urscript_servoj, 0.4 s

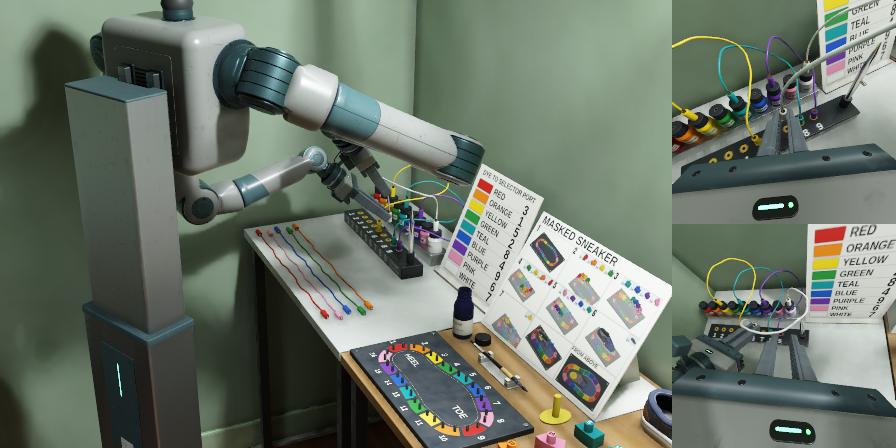R joints 59 37 -86 133 24 -102 121, 548 -155 1068, 60 -9 -80, -46 -85 -26, 21. L joints 16 -4 -20 88 25 -59 -30, 671 -69 932, 53 -57 -63, -73 -68 0, 11. Torso joints 928. Base. Camera -1036 -1377 1813, 69 61 -39, 66 -75 -1
servoj([1.0278, 0.6374, -1.4984, 2.3166, 0.4237, -1.7796, 2.1132]) # right
rq_move(212) # right
servoj([0.2830, -0.0761, -0.3449, 1.5411, 0.4434, -1.0375, -0.5291]) # left
rq_move(232) # left
set_torso([0.928])
set_base([0.000, 0.000, 0.0000])

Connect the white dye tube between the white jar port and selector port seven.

servoj([1.0268, 0.6428, -1.4986, 2.3208, 0.4228, -1.7805, 2.1115]) # right
servoj([0.2886, -0.0746, -0.3588, 1.4599, 0.4434, -0.9927, -0.5506]) # left
rq_move(255) # left
set_base([0.000, 0.000, 0.0001])
